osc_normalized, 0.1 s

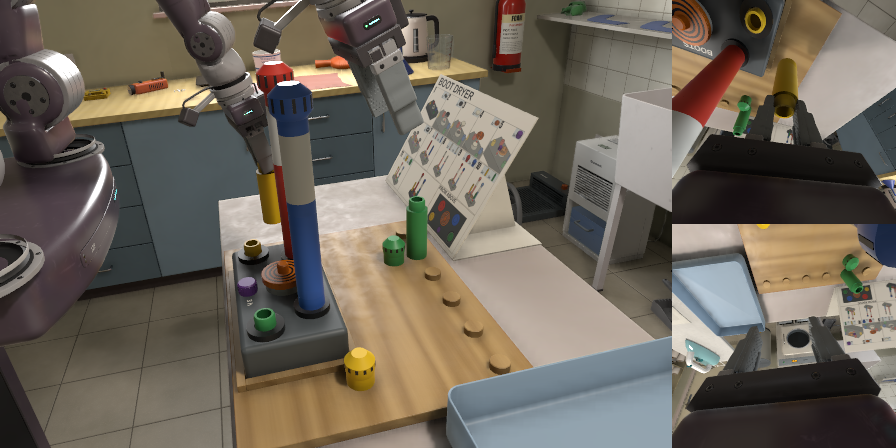R 514 -153 382, 37 3 -93, -8 100 1, 66. L 386 179 225, 26 6 -96, -19 98 1, 29. Base. Camera 333 -693 538, 17 87 -46, 97 -23 -7

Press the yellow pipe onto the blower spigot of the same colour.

[0.000, 0.000, 0.000, 0.000, 0.000, 0.000, -0.41, -0.084, -0.090, 0.035, -0.009, -0.011, 0.015, 0.61, 0.000, 0.000, 0.000]
